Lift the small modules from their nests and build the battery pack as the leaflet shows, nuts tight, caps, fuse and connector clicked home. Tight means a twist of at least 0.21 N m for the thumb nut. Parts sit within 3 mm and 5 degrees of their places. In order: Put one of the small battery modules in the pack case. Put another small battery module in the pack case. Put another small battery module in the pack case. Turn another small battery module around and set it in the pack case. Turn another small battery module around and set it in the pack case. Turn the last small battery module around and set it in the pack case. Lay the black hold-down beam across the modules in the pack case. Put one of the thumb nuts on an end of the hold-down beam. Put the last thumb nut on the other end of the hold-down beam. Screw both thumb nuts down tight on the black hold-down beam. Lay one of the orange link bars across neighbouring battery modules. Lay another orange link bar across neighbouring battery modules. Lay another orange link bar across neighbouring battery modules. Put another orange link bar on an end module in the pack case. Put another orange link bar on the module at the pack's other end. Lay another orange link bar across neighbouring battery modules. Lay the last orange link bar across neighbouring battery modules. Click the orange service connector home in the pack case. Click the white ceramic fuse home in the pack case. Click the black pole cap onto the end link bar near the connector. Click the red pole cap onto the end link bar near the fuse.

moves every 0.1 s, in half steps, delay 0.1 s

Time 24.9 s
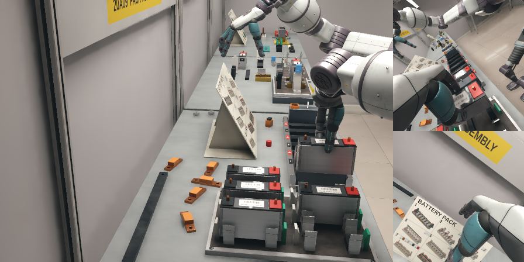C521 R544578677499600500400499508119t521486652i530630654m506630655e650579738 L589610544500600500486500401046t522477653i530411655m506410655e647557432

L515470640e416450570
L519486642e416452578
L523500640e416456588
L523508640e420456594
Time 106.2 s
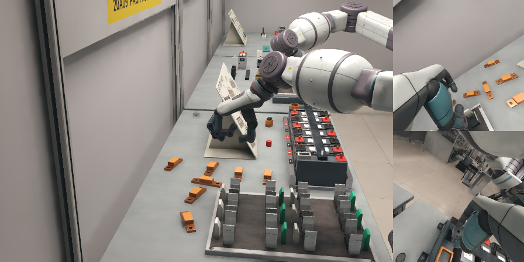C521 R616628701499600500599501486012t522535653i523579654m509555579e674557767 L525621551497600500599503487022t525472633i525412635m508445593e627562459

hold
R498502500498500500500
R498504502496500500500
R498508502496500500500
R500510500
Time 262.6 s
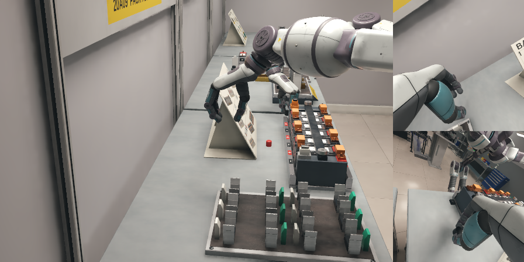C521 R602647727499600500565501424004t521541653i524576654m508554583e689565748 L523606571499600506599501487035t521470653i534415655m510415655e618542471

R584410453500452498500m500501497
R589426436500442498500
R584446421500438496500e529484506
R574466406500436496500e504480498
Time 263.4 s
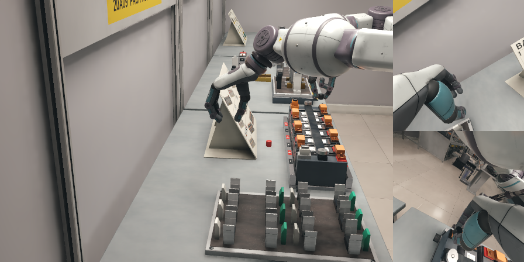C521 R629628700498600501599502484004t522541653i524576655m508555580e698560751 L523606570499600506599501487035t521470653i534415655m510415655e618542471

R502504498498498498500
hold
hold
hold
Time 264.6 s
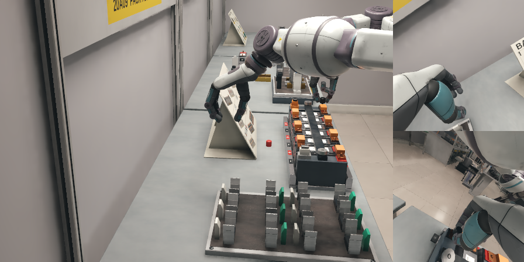C521 R630630699501600503599500486004t522541653i524576655m508555580e696560750 L523606571499600506599501487035t521470653i534415655m510415655e618542471

R500510500
R500510500
R500512500
R500512500
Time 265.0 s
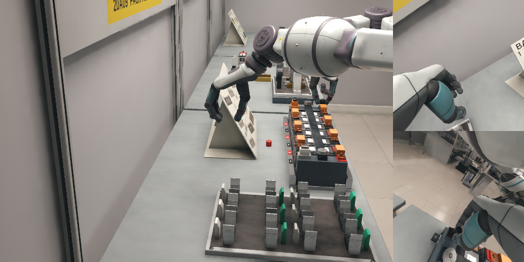C521 R630633699501600503599500486004t522541653i524576655m508555580e695561750 L523606571499600506599501487035t521470653i534415655m510415655e618542471

R500510500
R500512500
R500516500
hold
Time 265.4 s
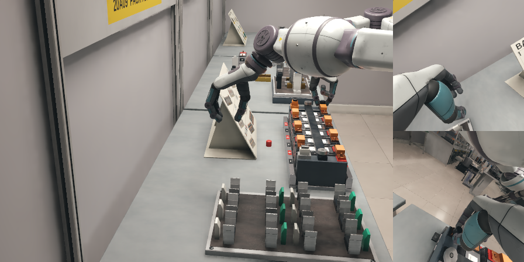C521 R630634699500600503599500486004t522541652i524576654m508555580e695562750 L523606571499600506599501487035t521470653i534415655m510415655e618542471

hold
hold
R498506500t502511497i501489497
R498502500t500499500i500499500
R500500500i500501500
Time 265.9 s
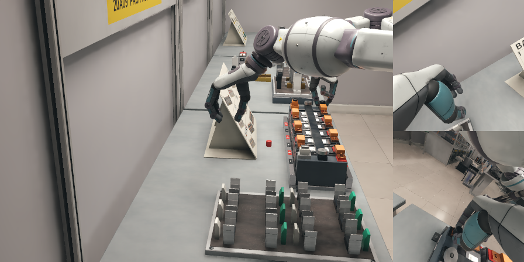C521 R630634699501600503599500486005t522540652i524577655m508555580e695562750 L523606571499600506599501487035t521470653i534415655m510415655e618542471

R500500500
R498496500t501500500e500490498
R498488500t500499500i500501500
R500468498t500495500i499504500m500500501
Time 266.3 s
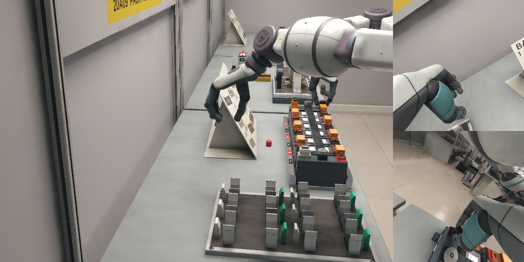C521 R630633699501600503599500486008t522539653i524579655m508555580e695560750 L523606571499600506599501487035t521470653i534415655m510415655e618542471

R498450496500498500500t500497500i500501499m500499504
R483442487500486500500t500495500i499504499m500499505
R461444471500468500500t500493500i499507500m500500507
R431458448500444500500t500491501i498509501m500500503e406450454
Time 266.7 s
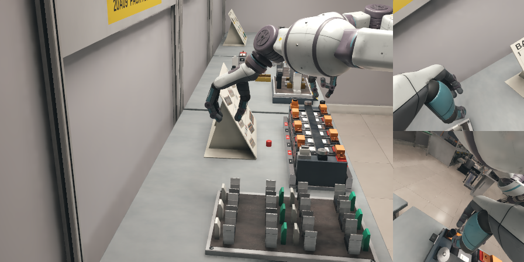C521 R626622697500600503600501497016t521533653i523584654m508554585e691556748 L524606571499600505599502487035t521470653i534415655m510415655e618542471

R408476429500424500500m500500503e380442434
R395496420500416500500m500500503e373444420
R395510418500414500500e382442411
R397524420498412500500m500500503e394454412
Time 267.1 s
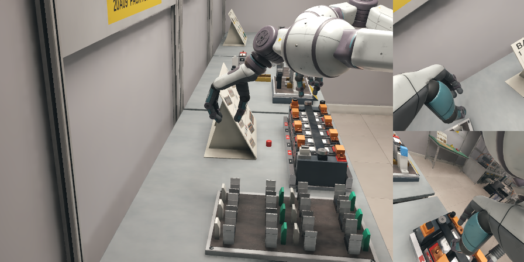C521 R605619681500600502585500552025t521526654i522590655m509554589e666544732 L523607571499600505599501487035t521470653i534415655m510415655e618542471

R397536422498412502500m500500503e407480421
R402552426498416502500e418502431
R406568430498422502500m500500502e427516438
R419584441498432502500e438530449
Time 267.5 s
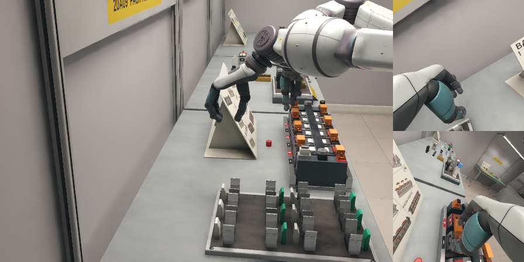C521 R585629665501600500541500591026t521526654i522591655m509554592e648543716 L523606571499600505599501487035t521470653i534415655m510415655e618542471

R438596453498446504500e451538462
R463588471498466504500
R483564487498484504500
R496534498
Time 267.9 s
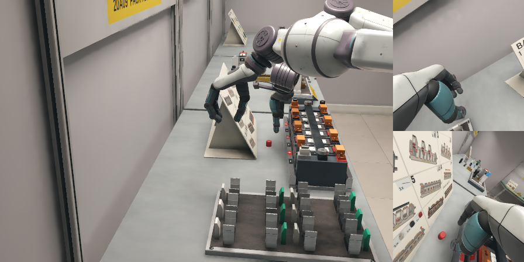C521 R575646658501600500514500599026t521526654i522591655m509554593e639550710 L523606571499600506599501487035t521470653i534415655m510415655e618542471

R500514502
R502502502500500502500
hold
hold
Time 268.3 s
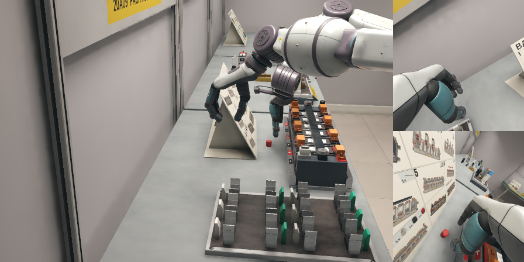C521 R575648658500600500514500599026t521526654i522591655m509554593e639551710 L523606571499600506599501487035t521470653i534415655m510415655e618542471

hold
R488514501t500504500i501496500
R476528504t500507499i501494499m500501499
R472538504t500502500i500498500m500501500
R476540502t500502499i500497499
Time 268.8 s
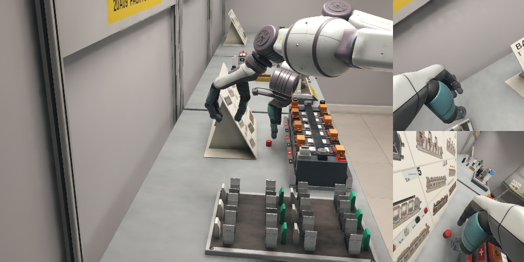C521 R572652658500600500514500599019t522531653i523586654m509554592e637554708 L523606571499600506599501487035t521470653i534415655m510415655e618542471

R488542501t501508498i501492498m500500498
R496538500t500501500i500499500m500500501
R500524500t500502501i500499501
hold
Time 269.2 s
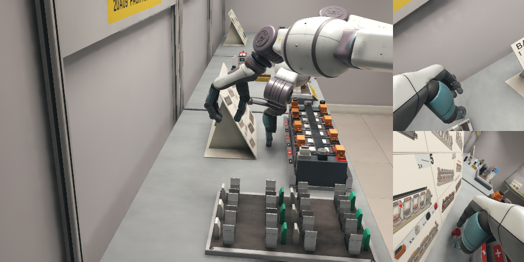C521 R570660659500600500514500599014t522534653i523583654m509554592e635559707 L523606571499600506599501487035t521470653i534415655m510415655e618542471

R500502500498500502500t499503500i500497500
Rt499505500i500496500
Ri500496500
Rt500504500i500496500
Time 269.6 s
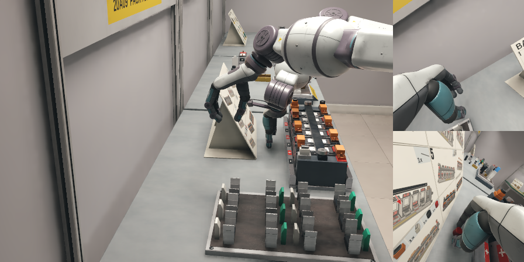C521 R570660659499600499514501599010t521537653i523581655m509555593e635559708 L523606571499600506599501487035t521470653i534415655m510415655e618542471

Rt500504500i500496500
Rt501500500i500499500
Rt501508498i501492498m500500498
Rt502516495i503483495m500499496
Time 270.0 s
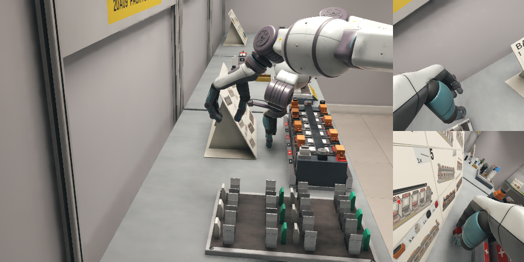C521 R570660659499600499514501599006t521540653i523578655m509555593e635559708 L523606571499600506599501487035t521470653i534415655m510415655e618542471

Rt502523492i504478492
R500500500m500500496
R500490500t503522492i503478492m500500496e500488496
R500472500m500500496
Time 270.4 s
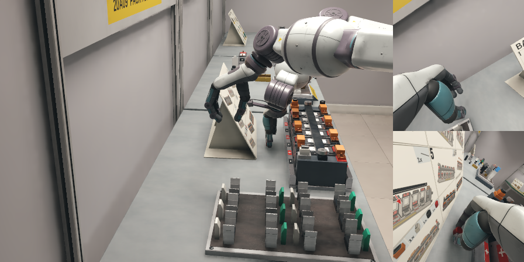C521 R570660659499600499514501599004t520541653i524576654m509554587e635558708 L523606571499600506599501487035t521470653i534415655m510415655e618542471

R504444496500496500500m500500496
R511416489500488500500
R522392474500474500500m500500496
R536388455502458500500e535428511
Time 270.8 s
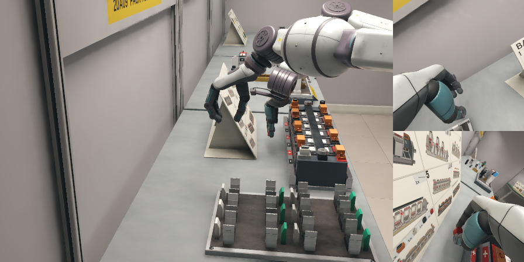C521 R572643656499600499504501600004t520541653i524576654m509554583e640549710 L523606571499600506599501487035t521470653i534415655m510415655e618542471

R551402434502444500500t505523493m500500497e533430505
R559422413500434500500m500501498e528440502
R560442399500432498500
R561460389500432498500
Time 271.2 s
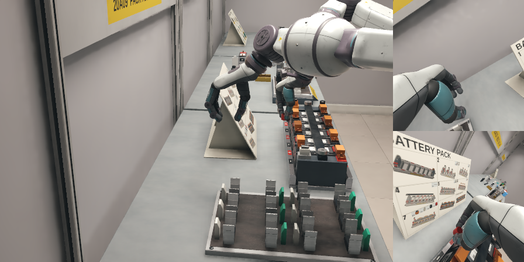C521 R584626639498600500460499592004t520541653i524576654m509555580e645536710 L524606571499600506599501487035t521470653i534415655m510415655e618542471

R558472383498434498500
R556484379498438498500e485474463
R554492377498442498500e476476450
R552496375498446500500e467484443
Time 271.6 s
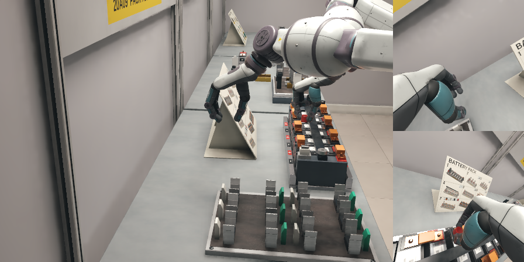C521 R596622614499600501424499565004t520541653i524576654m509555579e642530701 L523606571499600505599501487035t521470653i534415655m510415655e618542471

R550502373498448500500e461492437
R548510372498450498500e458494427
R546516374498454498500
R542522378498456498500
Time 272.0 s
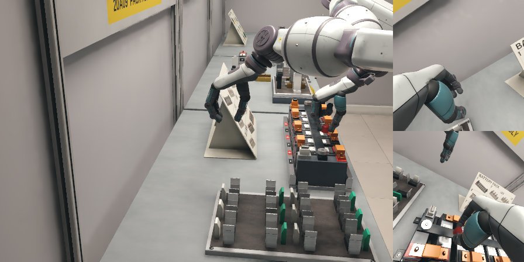C521 R607623588499600501406498533004t520541653i524576654m509555579e633528686 L523606571499600505599501487035t521470653i534415655m510415655e618542471

R536528397496464498500
R524534428496476498500
R513528461496488498500t506523492m500501499e481514469
hold
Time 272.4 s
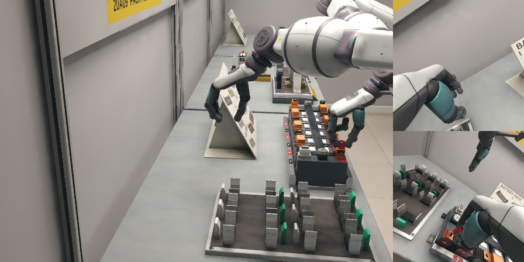C521 R612629571499600500401499514004t521541653i524576654m509556579e626531673 L523606571499600506599501487035t521470653i534415655m510415655e618542471

R500504498498498500500
hold
hold
R498502498
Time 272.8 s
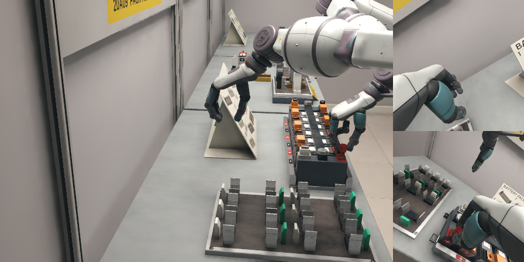C521 R612629571499600500401499513005t522541653i524576654m509556579e626531674 L523606571499600506599501487035t521470653i534415655m510415655e618542471

R496504498
R496506498
R498508500
R500510500
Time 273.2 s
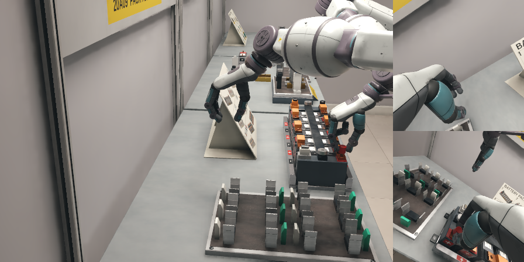C521 R612630571499600500401499513005t522541653i524576654m509556579e626532673 L523606571499600506599501487035t521470653i534415655m510415655e618542471

R500510500
R500510500
R500512500
R500512500
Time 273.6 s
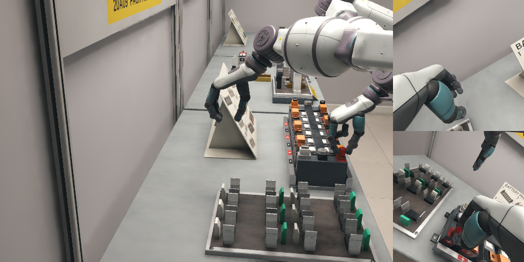C521 R612633571499600500401499514005t522541653i524576654m509556579e625534673 L523606571499600506599501487035t521470653i534415655m510415655e618542471

R500510500
R500512500
R500514498
R500514498
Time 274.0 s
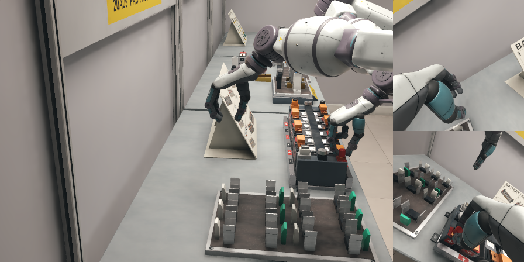C521 R612634571499600499401499514004t521542653i524576654m509556579e624534673 L524606571499600506599502487035t521470653i534415655m510415655e618542471

R500512498
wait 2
R500506498t502511497i501489497
R500502498t500499500i500499500
R498502498i500501500
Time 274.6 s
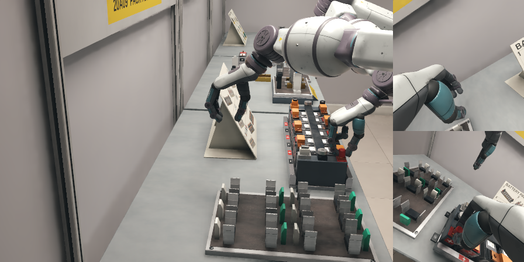C521 R612634571499600499401499514005t521541653i524577654m509556579e624534673 L523606571499600506599501487035t521470653i534415655m510415655e618542471

R500500500
R500496500t501500500i500501500
R500488500
R500472500t500495500i499504500m500500501
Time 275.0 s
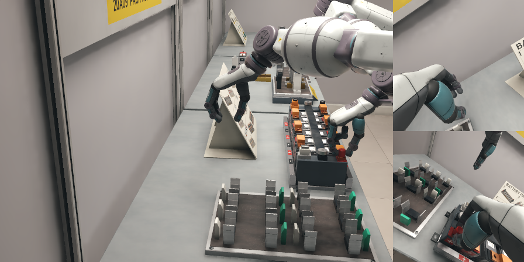C521 R612633571499600500401499513008t521539653i523579655m509556579e625534673 L523606571499600506599501487035t521470653i534415655m510415655e618542471

R502450502t500497500i500502500m500500502
R509422511t500494500i499504500m500500502e534452525
R518402521t500493500i499507500m500497506e547438540
R529398536t500491500i499510500m500499505e557440555
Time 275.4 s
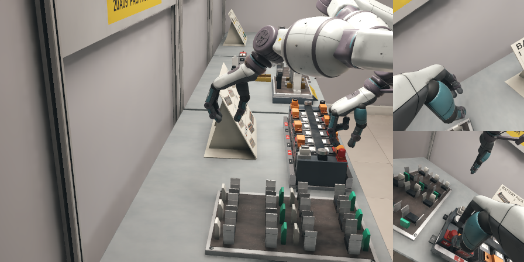C521 R613621572499600499401499514015t521533653i523583655m509556581e631525678 L523607571499600506599501487035t521470653i534415655m510415655e618542471

R538408547500500500500t500490500i499511500m500499509e550472566
R536436543t500491500i499509500m500500508e529506562
R525464534500500500500i499505500e518514545
R511486517
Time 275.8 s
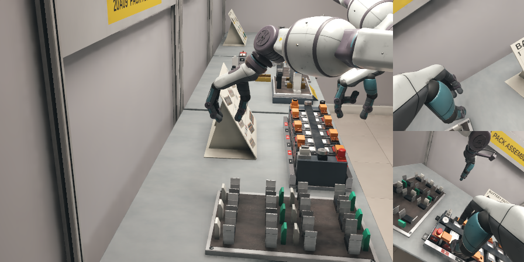C521 R620604581498600499401498513032t521522653i521596655m509554591e639523691 L524606571499600506599502487035t521470653i534415655m510415655e618542471

R502496504
Rt500499500
hold
hold
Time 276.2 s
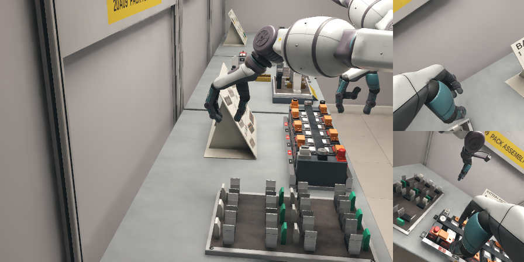C521 R621603582498600499401498513034t521520653i521597655m509554592e639523691 L523606571499600506599501487035t521470653i534415655m510415655e618542471

hold
R500500502
R500500502
hold
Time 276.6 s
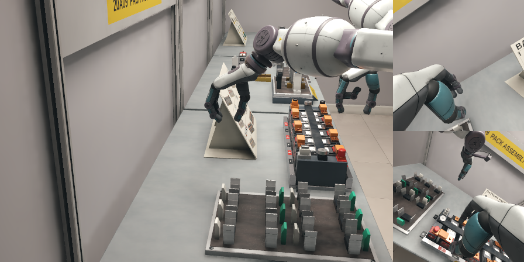C521 R621603583498600499401498513035t521520653i521597655m509554592e639523692 L523606571499600506599501487035t521470653i534415655m510415655e618542471

hold
hold
hold
hold
